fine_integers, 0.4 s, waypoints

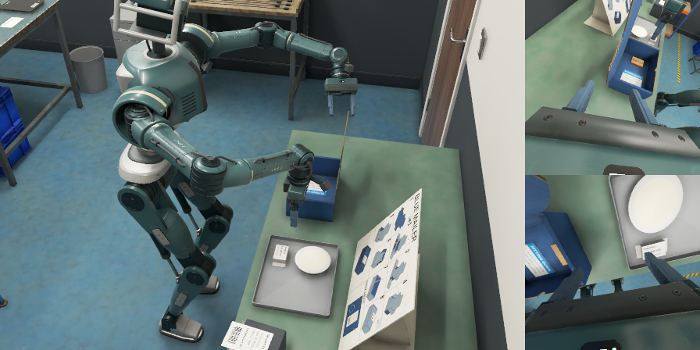R 504 -200 915, 0 0 -100, -3 -100 0, 109. L 587 225 1009, 18 -78 -61, -98 -22 -1, 64. Base. Camera 667 -1404 2080, -17 74 -65, 98 22 -1
50394,-19989,91502,-31364,531,53,10935,58650,22467,100853,18757,-15106,9354,6405,0,0,0

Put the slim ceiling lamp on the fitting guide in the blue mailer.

53638,-28519,89046,-31322,1107,82,10935,58663,22487,100802,18762,-15106,9342,6405,-5,5,-2
